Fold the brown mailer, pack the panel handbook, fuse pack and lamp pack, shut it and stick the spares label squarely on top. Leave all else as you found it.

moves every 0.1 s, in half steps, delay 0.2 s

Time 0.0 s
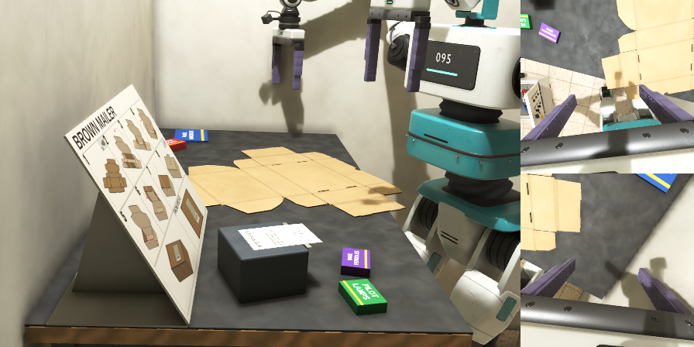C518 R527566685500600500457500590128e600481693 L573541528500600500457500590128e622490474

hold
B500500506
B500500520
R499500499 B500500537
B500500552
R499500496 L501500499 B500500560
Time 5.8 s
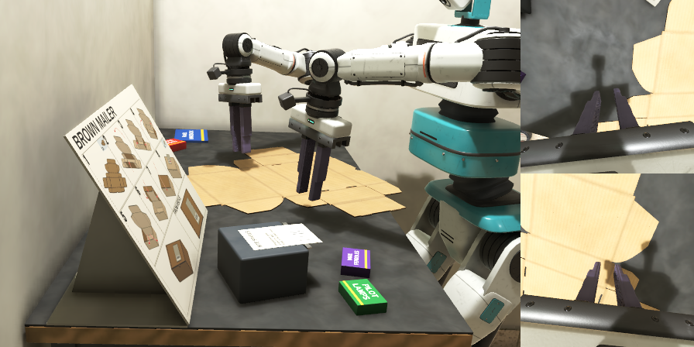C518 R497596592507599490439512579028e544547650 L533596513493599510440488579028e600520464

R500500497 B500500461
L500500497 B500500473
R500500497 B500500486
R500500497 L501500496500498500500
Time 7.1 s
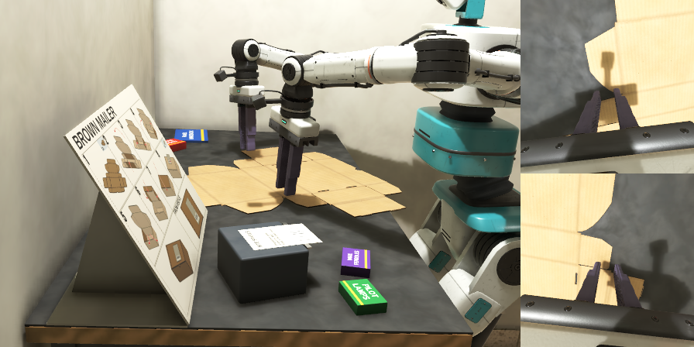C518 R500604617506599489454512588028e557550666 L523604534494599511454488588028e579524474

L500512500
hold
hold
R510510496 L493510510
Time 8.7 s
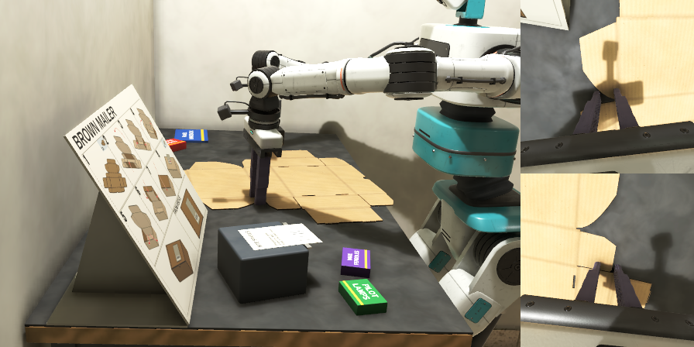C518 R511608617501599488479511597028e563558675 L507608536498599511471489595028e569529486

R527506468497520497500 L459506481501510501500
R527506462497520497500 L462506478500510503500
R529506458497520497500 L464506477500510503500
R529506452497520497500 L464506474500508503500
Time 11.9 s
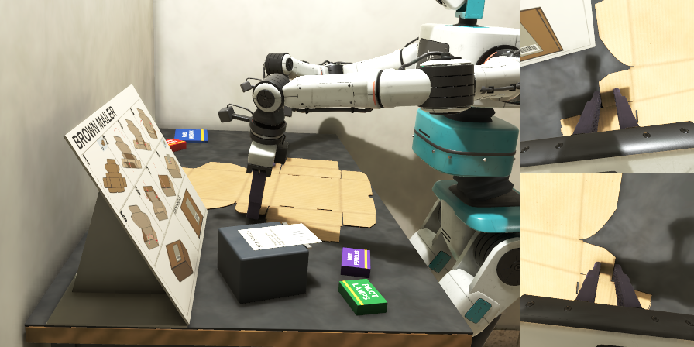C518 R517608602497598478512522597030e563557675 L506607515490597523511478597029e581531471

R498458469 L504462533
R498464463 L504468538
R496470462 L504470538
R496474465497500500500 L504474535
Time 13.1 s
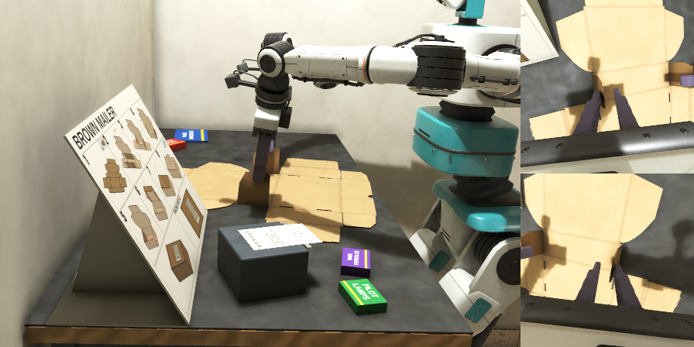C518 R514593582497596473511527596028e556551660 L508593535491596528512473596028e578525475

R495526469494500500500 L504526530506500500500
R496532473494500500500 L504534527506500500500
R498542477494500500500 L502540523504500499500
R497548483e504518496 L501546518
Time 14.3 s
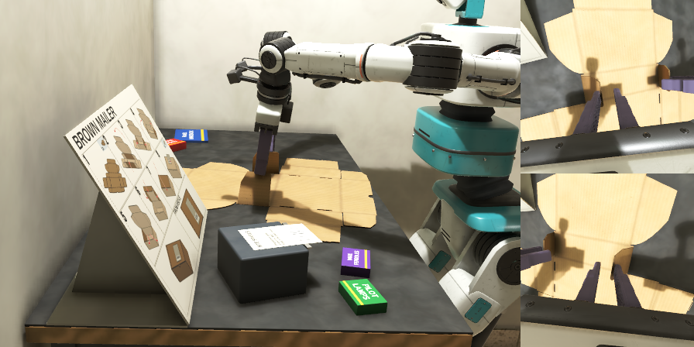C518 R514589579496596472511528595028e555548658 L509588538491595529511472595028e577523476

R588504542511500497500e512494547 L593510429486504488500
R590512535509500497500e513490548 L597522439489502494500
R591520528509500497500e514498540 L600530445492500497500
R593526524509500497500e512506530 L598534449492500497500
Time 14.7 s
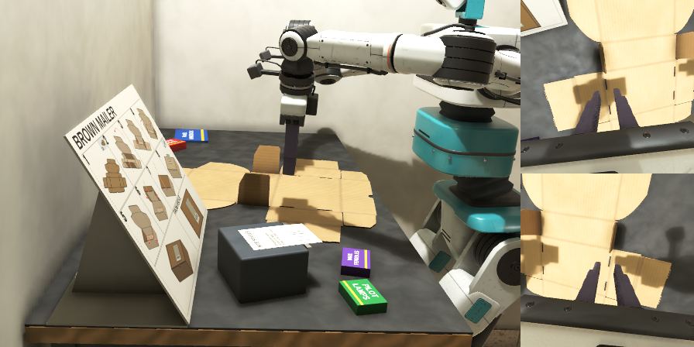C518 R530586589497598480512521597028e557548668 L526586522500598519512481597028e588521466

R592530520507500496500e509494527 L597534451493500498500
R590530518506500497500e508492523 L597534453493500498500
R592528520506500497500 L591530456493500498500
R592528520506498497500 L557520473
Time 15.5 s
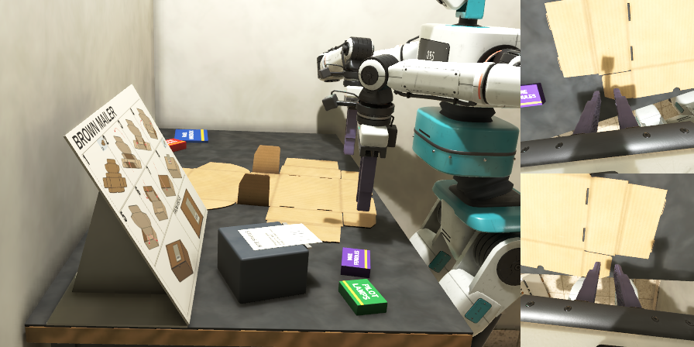C518 R569597599498599489512511599028e561549678 L560598505501599511512489599028e618528450

hold
hold
hold
R497532497 L496532499
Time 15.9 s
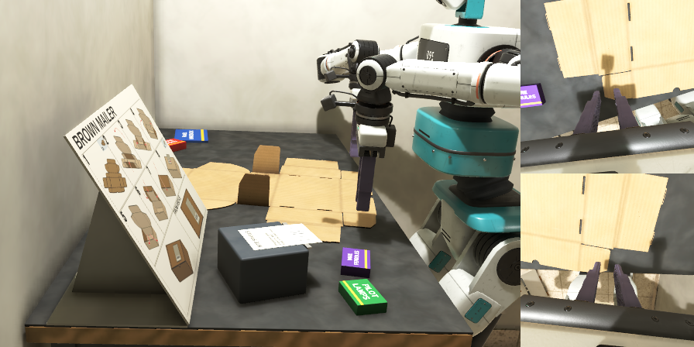C518 R571598599498599489511511599028e562550678 L560598505501599510512489599028e617528450

R494560497500502500500 L492560500500502500500
R496560499 L494558503
R497538497 L497538503
R500518494 L501520504
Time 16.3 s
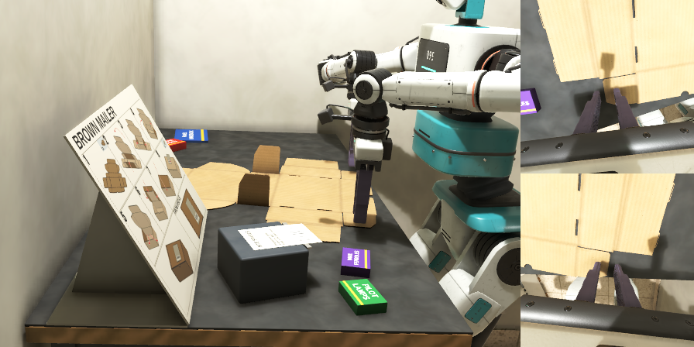C518 R571606599499599490512510599028e563553678 L559606505502599510512489599028e616529451

R499506487 L501506510
R499506476 L502506523
R496502465499500499500 L505502534
R498490469504500499500 L505490528496500501500
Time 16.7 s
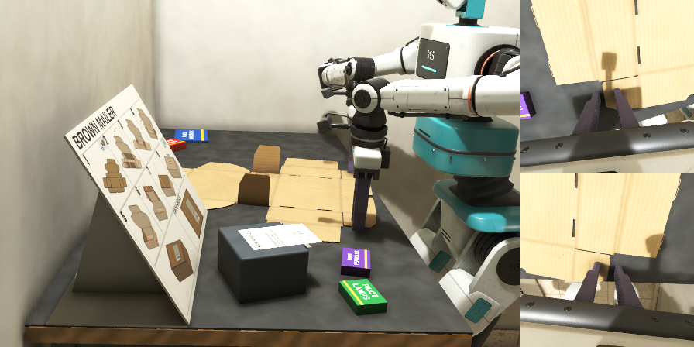C518 R570608598499600491512509599029e563556678 L559609506501600509512491599029e614530451

R497476480510500499500e474464456 L504476521489500503500
R498464477511500500500e468438450 L504464524489500503500
R498462477508500500500e475442460 L504464524493502501500
R497478491489500503500e500472520 L503482509510502499500
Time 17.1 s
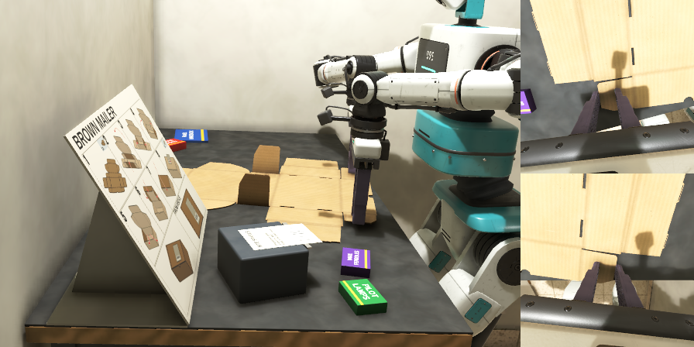C518 R570606595500600500512500599032e559553669 L559605509500600500512500599032e610529452

R500500508467500504507 L500502492530502496507
R501526518460500505500 L499526482538500496500
R503538520467500504500 L499540482533500496500
R500528500480500503500 L501530501520500497500
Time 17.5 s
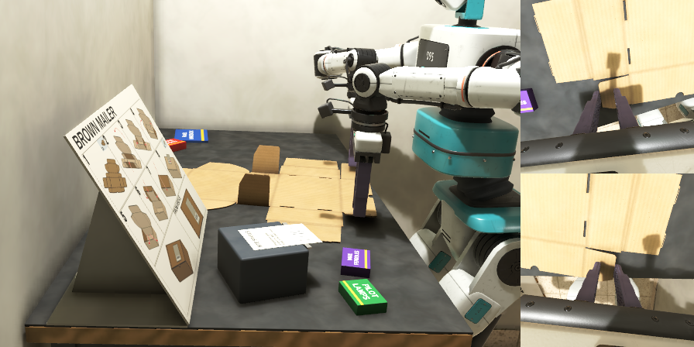C518 R570602595499600493512507599028e558546672 L560602509501600506513493599028e612529452

R497508480 L501508521
R498486475497500500500 L501486524503500500500e490490504
R498470477 L503470520504500499500e494486503
R498460475 L505460526
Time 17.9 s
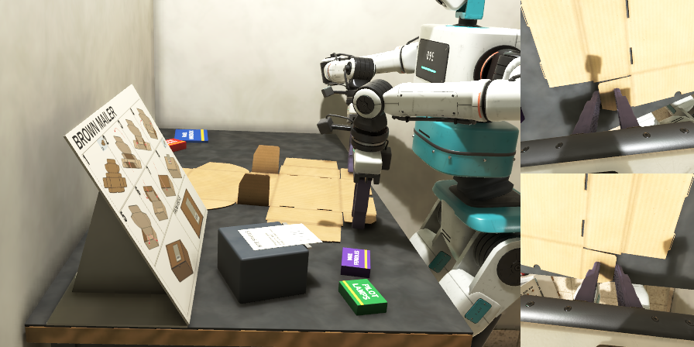C518 R570608595497598478512522597031e565552684 L559607509503598522512478597030e618532450

R495460469493500501500 L508462531
R495464463 L507466535
R495468463 L505470534
R495470466 L504472533
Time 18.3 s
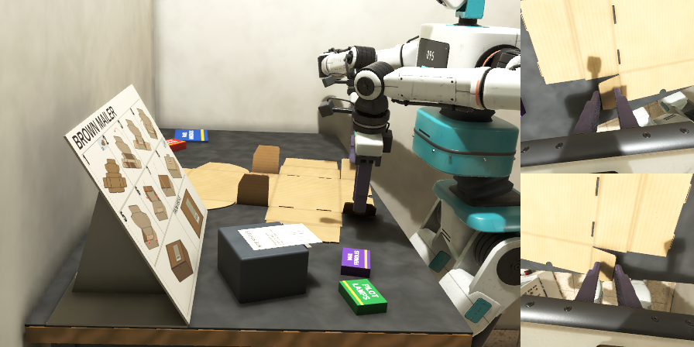C518 R570600592497597478512522597029e562548680 L560600512503597522512477597029e617529450

R495476466 L505478534
R495484463 L505484537503500500500
R495490460496500501500 L505490540506500500500
R495498457 L505498543507500499500
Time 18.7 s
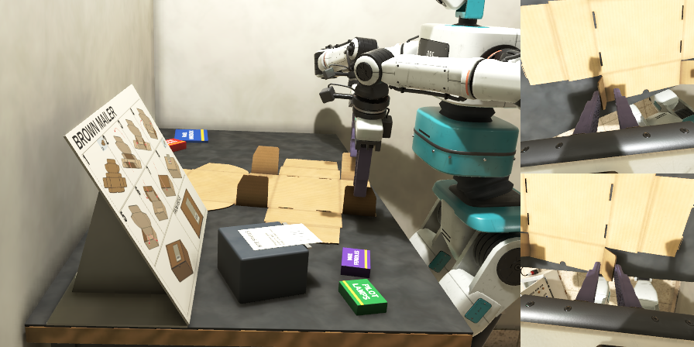C518 R569594584497597476512524596028e559546673 L561594520503597523512476596028e613527451

R495506457494500500500 L506504544
R495512460492500500500 L504510541507500499500
R495516463490500501500 L505516537510500499500
R495520466491500503500 L505522534508500500500
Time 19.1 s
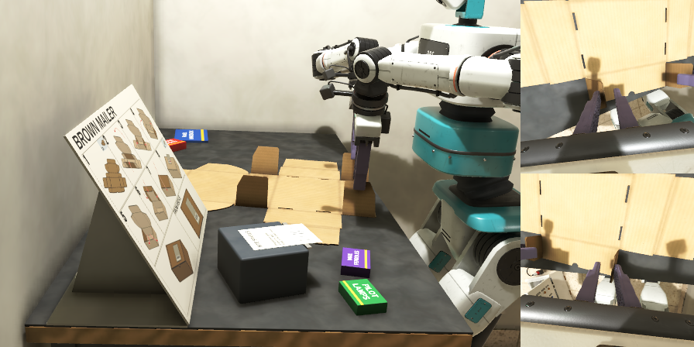C518 R568594576497596474512527596028e556546665 L562594528504596527512473596028e609526453

R498526469493500501500 L504526530506500500500
R496532473 L504532527506500500500e487500507
R496540476496500501500e503520492 L502540523506500500500e486504505
R497546480 L501544518
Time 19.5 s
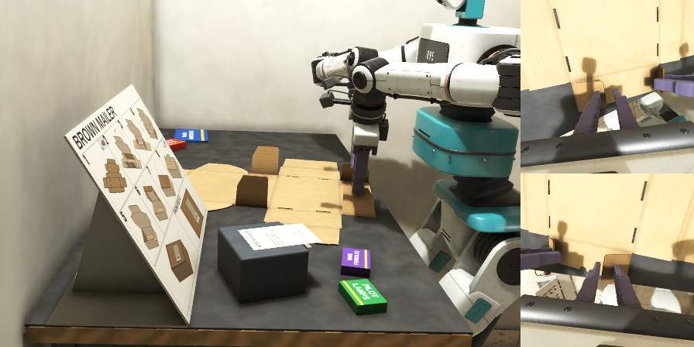C518 R567599568496595468512533594028e556550662 L563599536504595532512468594028e605528454

R500544492 L501538513
R501496510504500499500 L500490494497500500500
R502442525506500497500 L498448475493500498500
R504404541507500499500 L492408457492498500500
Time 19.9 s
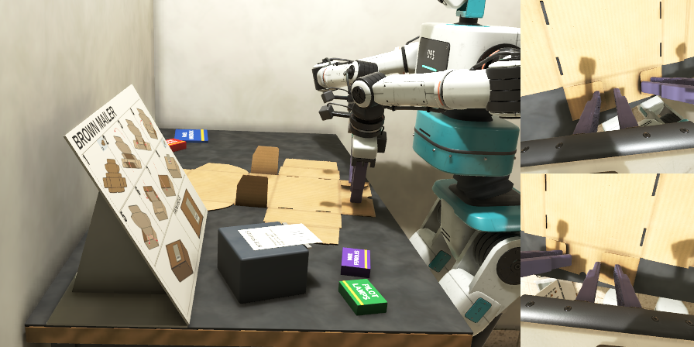C518 R567605565495594467511534593027e557554660 L563605539504594533512466593027e603529455

R509398550508496500532e491422517 L494398456490500501532
R512436536511476503500e493436507 L483436480486500503500
R512478519511452506500 L473480507480500503500
R513498510511442506500 L467502521477500502500
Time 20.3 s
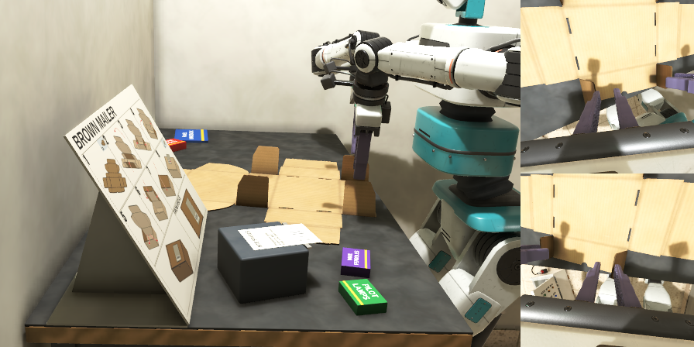C518 R568589572496596471511529595028e555543663 L562589532503596528512472595028e607525454

R513500510508440506500 L466504525477500502540
R514500509510440507500 L467506524480500503540e436470551
R513500510510442507500 L467510524483500503540
R513500510510442507500 L470514524486500503533
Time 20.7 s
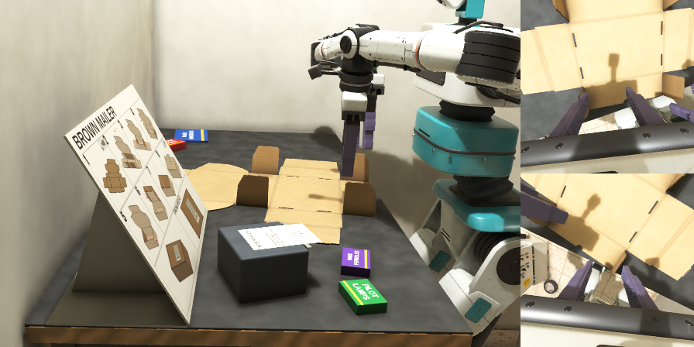C518 R571586576502598479466520592060e554538661 L555587536501599511512489599085e593519462

R513502510510442507500 L473518524490500501500
R511502509510440507500 L474522522493500501500
R510500510510440507500 L474526522
R511500511510442507500 L474528522
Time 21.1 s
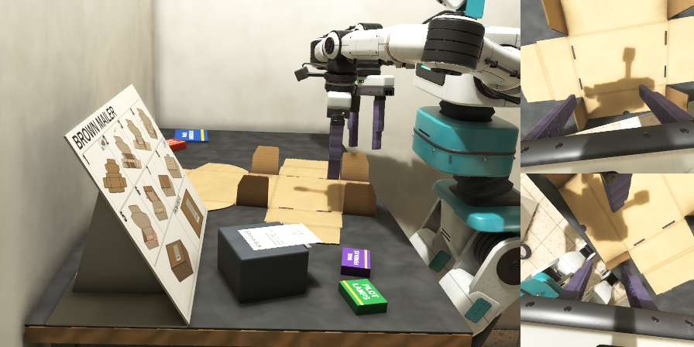C518 R573586578504599488429511570060e554537657 L548590541501600501512499599128e582515472

R511500511508442506500e497484486 L476528524
R511500509510440507500e499462487 L476528524e478512524
R508498509510446507500e499462484 L478526521e483506520
R506498506504466504500e500480494 L486516511
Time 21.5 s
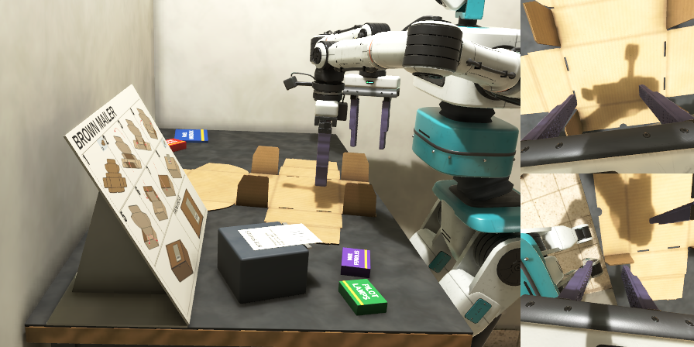C518 R576586580502600496405503532060e553534653 L543596546500600500512500599128e576518478

hold
hold
hold
hold
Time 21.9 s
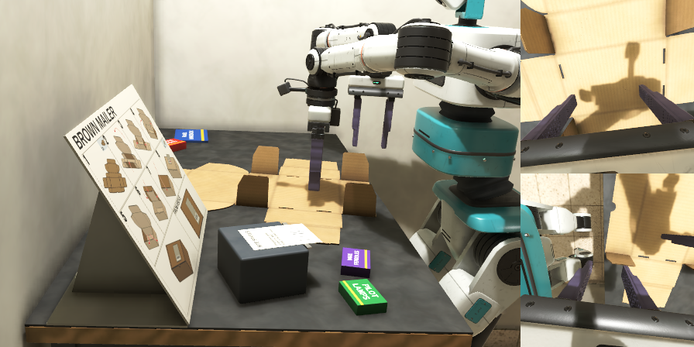C518 R577586581500600500401500512060e553529652 L540599548500600500512500599128e573519482

hold
R469508494500500500540 L497526491
R444520491 L493552484
R452542494 L496554487
R476562498 L499540496
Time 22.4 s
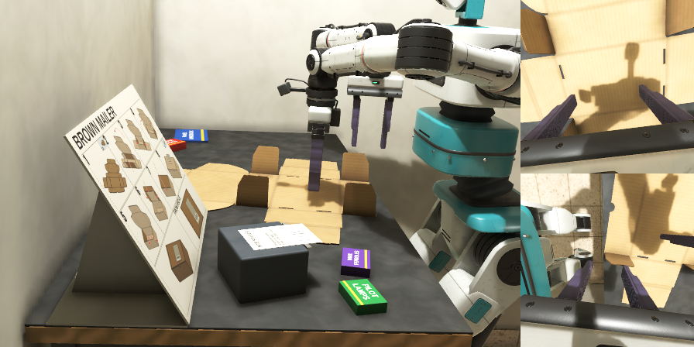C518 R574587580500600499401500512060e553530652 L540601547500600500512500599128e574520481

R492572500 L500528500
R492566500 L500526500
R477526502
R465482504
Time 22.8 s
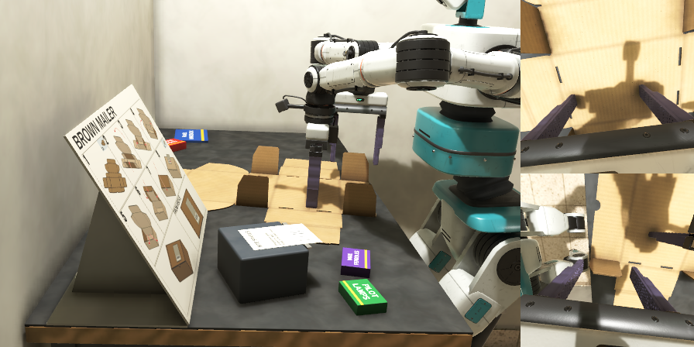C518 R568597579500600500401500512096e553537653 L540608545500600500512500599128e573524480

R465460504
R463458502 L501528501
R458462502501500501500 L503528500
R452466505501500501494
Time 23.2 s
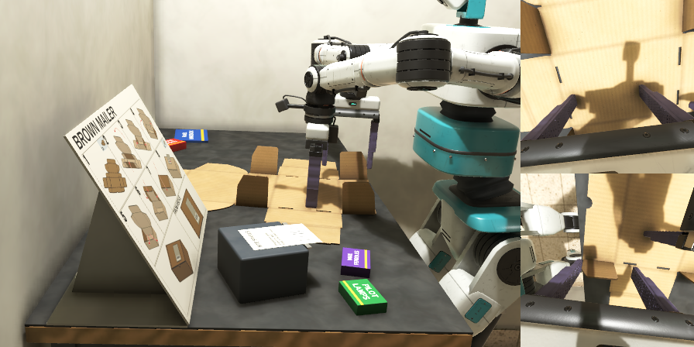C518 R563599580500600499401500512101e553537655 L539608545499600500512500599128e573524481

R446474505
R443482508500502503488
R442490506
R442498506501500504495
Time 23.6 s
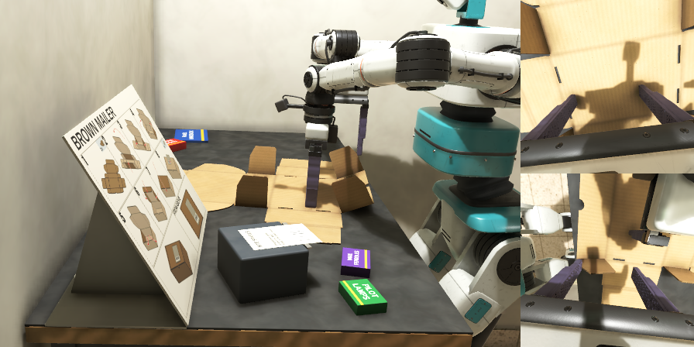C518 R555591581502600499401502511102e553533655 L539608546499600500512500599127e573524481

R443508505
R449516505
R459520504
R465518504500500503540e501498501
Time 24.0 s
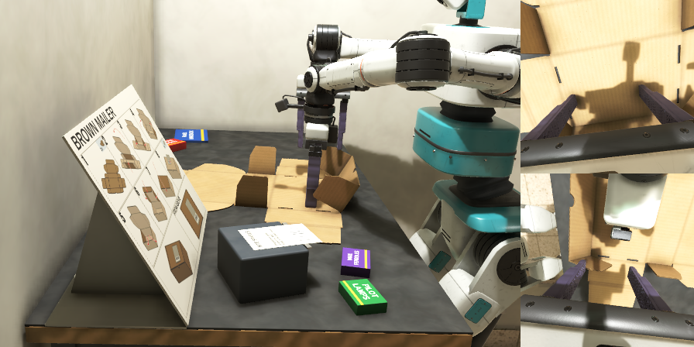C518 R544589582501600499401501512086e553532656 L539608546499600500512500599127e573524481

R456498504500500503540
R439478506501500504540
R429472507501500501532
R426480510
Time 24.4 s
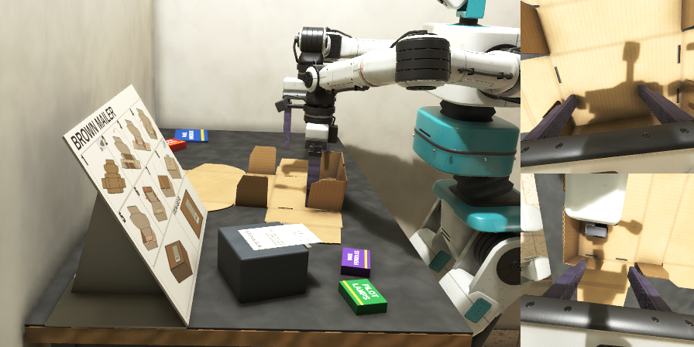C518 R536590583501600499401501512096e553532655 L539608546499600500512500599127e573524481

R429498510
R435520510500500503500
R460548505
R487568501
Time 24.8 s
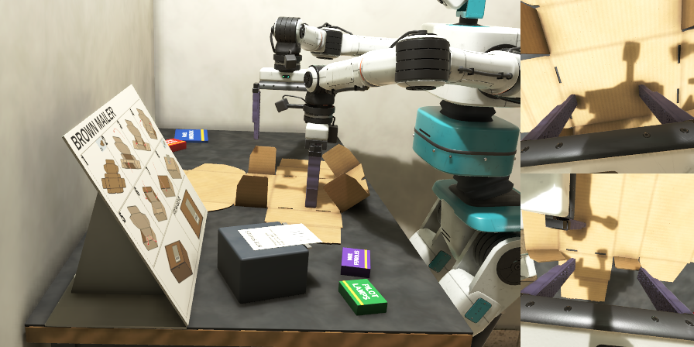C518 R521586585501600500401501512128e553529652 L539608546499600500512500599127e573524481

R500576500
R504570499e501528507
R517528497
R528482495
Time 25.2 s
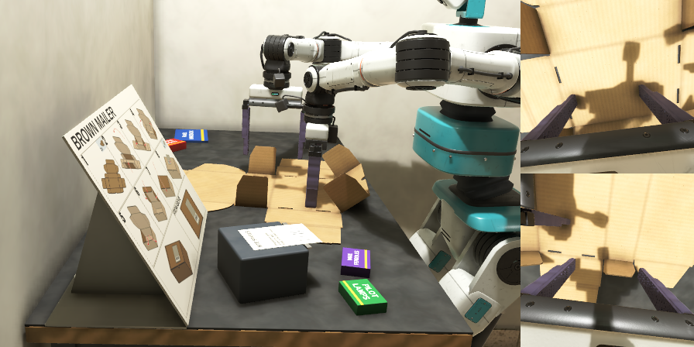C518 R517598586500600500401500512128e553536651 L539608546499600500512500599127e573524481

R535458493499500490500
R536452491497500480500
R536452491498498477500
R541458491498498475500
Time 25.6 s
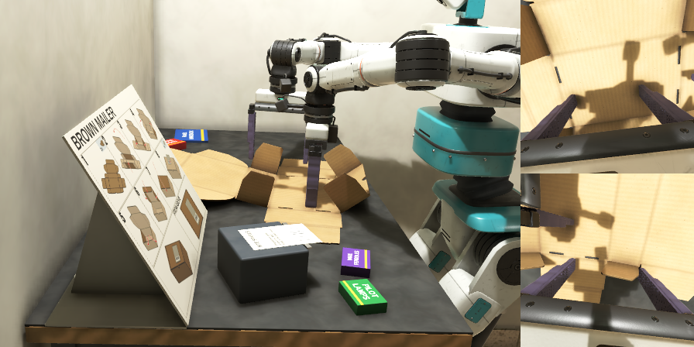C518 R520599586499600500401499512128e553535653 L539608546500600500512500599127e573524481

R545462489498498477500
R548470489499498482500
R551480489499498487500
R554490490499500490500
